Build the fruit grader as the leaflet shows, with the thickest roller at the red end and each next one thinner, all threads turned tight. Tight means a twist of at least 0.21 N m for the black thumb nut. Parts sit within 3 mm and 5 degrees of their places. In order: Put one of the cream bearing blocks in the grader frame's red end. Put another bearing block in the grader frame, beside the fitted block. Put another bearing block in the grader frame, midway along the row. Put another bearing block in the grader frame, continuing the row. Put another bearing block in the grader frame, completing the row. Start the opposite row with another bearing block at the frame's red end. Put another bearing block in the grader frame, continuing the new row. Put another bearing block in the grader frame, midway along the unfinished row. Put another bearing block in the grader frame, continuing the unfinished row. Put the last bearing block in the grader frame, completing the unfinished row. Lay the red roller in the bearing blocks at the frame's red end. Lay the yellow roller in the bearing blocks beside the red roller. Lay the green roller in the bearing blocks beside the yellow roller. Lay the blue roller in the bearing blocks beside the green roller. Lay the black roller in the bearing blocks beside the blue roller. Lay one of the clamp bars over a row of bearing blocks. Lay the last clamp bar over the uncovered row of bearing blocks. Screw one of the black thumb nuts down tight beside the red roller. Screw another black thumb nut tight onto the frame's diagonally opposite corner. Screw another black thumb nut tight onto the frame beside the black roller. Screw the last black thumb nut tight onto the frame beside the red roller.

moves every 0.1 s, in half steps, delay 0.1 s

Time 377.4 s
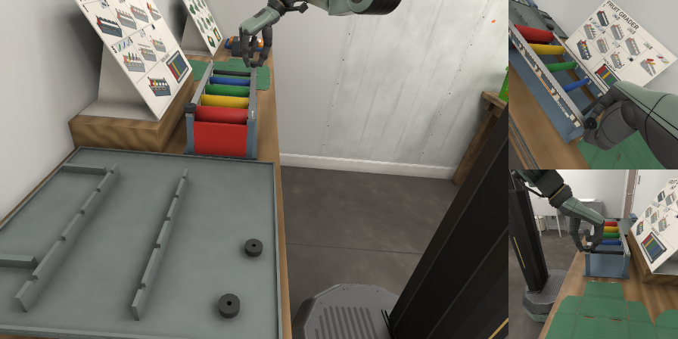C534 R503569513500600500406500467010t520535649i521576650m508552586r487549576e566508450

Rm500500496r500500497
Rm500500496r500501497
hold
Rm500500496r500501497
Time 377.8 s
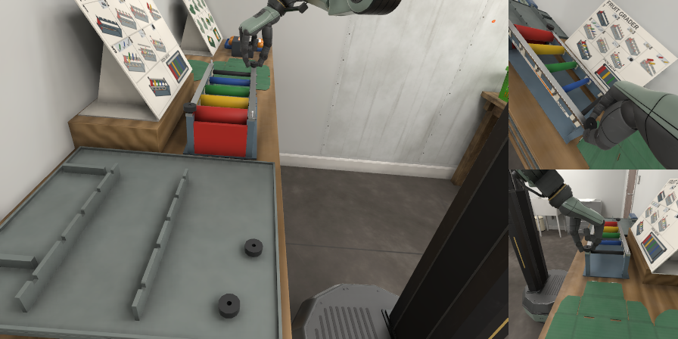C534 R503569513500600500406500467010t519535649i521576650m509552581r487549572e566508450

hold
Rm500501498r500501497
hold
Rm500502499r500501498
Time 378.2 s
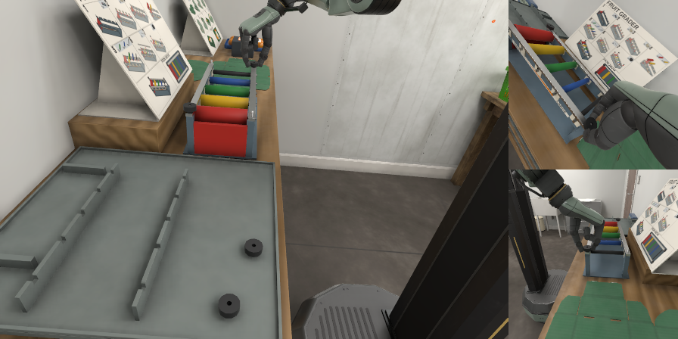C534 R503569513500600500406500467010t519534649i521576650m509552577r487550569e566508450

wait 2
Rt501507498i501494498m500499502r500499502
Rt500496500i500504500m500499503r500499503
Rt498496500i502505500m500499504r500499503
Rt492498500i508502500m500500503r500500503
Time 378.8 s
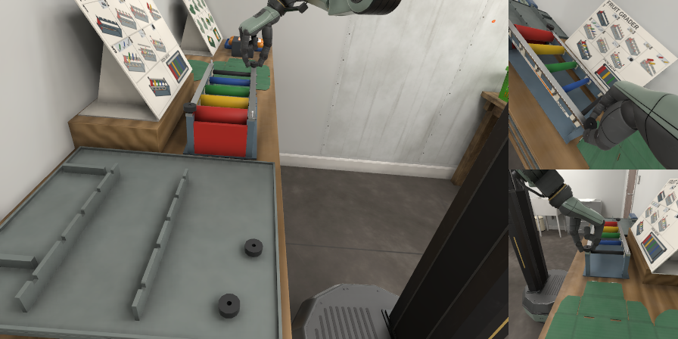C534 R503569513500600500406500467013t519533649i521577650m509553578r487550569e566508450

Rt486503500i514497500m500500503
Rt484508500i515492500r500500502
Rt489509500i510491500m500500502r500499502
Rt498510500i501491499
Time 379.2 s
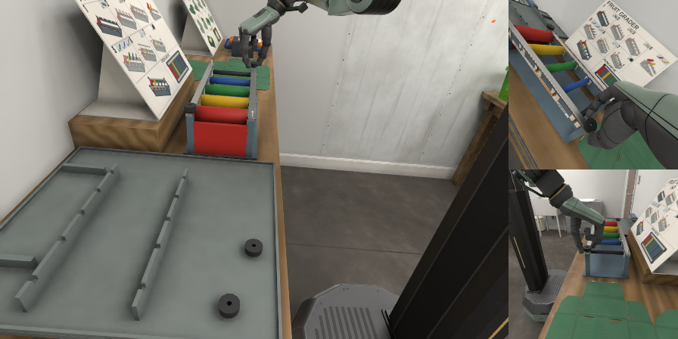C534 R503569513500600500406500467012t506534649i535576650m509553582r487550572e566508450

Rt508512499i495488497m500500502
Rt511513499i492487496r500500501
Rt512508499i494491497
Rt512508499
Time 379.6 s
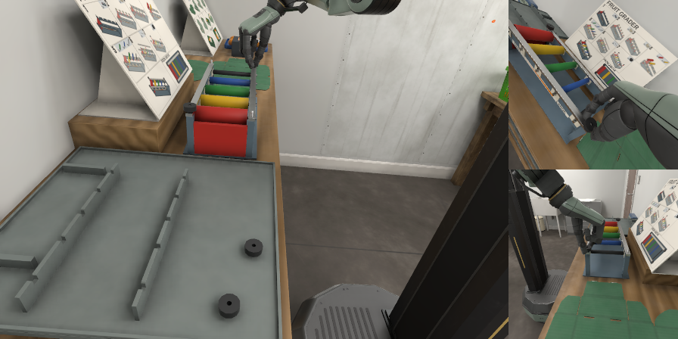C534 R503569513500600500406500467000t504542649i536569650m509553584r487549574e566508451

Rt513508499i495491497
Rt513508498i493491496r500500501
Rt514509498i492491496m500500501
Rt515511497i493491496
